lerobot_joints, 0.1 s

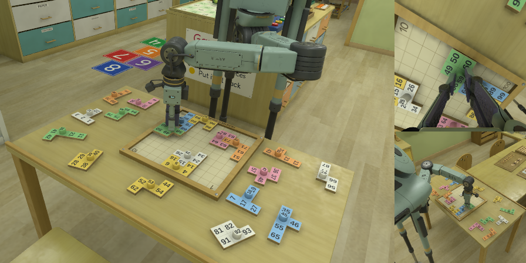R joints -40 99 89 125 81 86 -13, 589 -154 41, 0 0 -100, -95 -31 0, 19. Torso joints 551. Base. Camera 1390 178 603, -79 -24 -56, -34 94 8
{"j1.pos": -40.1, "j2.pos": 99.3, "j3.pos": 88.7, "j4.pos": 124.8, "j5.pos": 81.4, "j6.pos": 85.6, "j7.pos": -12.8, "grip.pos": 16, "t1.pos": 550.7, "forward.pos": 0.0, "left.pos": 0.0, "turn_left.pos": 0.0}

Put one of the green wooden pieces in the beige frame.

{"j1.pos": -39.9, "j2.pos": 99.0, "j3.pos": 89.4, "j4.pos": 125.1, "j5.pos": 82.1, "j6.pos": 85.2, "j7.pos": -13.1, "grip.pos": 9, "t1.pos": 550.8, "forward.pos": 0.0, "left.pos": 0.1, "turn_left.pos": 0.0}
